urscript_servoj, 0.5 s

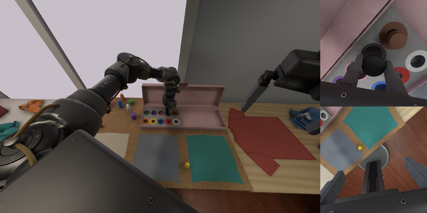R joints 161 14 -123 117 -44 55 -164, 371 -109 1280, 0 0 -100, 0 -100 0, 110. L joints 89 23 -114 72 -67 7 109, 604 249 864, 0 0 -100, -52 -85 0, 39. Torso joints 767. Base. Head 30 47. Camera 119 40 1463, 59 34 -73, 50 -87 0
servoj([2.8120, 0.2446, -2.1424, 2.0472, -0.7713, 0.9668, -2.8554]) # right
rq_move(0) # right
servoj([1.5601, 0.3998, -1.9850, 1.2559, -1.1709, 0.1178, 1.9049]) # left
rq_move(165) # left
set_torso([0.767])
set_base([0.000, 0.000, 0.0000])
set_head([0.5245, 0.8192])

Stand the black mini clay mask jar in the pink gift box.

servoj([1.5379, 0.3935, -1.9886, 1.2354, -1.1550, 0.1089, 1.8946]) # left
rq_move(180) # left
set_base([0.000, 0.000, 0.0003])
set_head([0.5235, 0.8213])
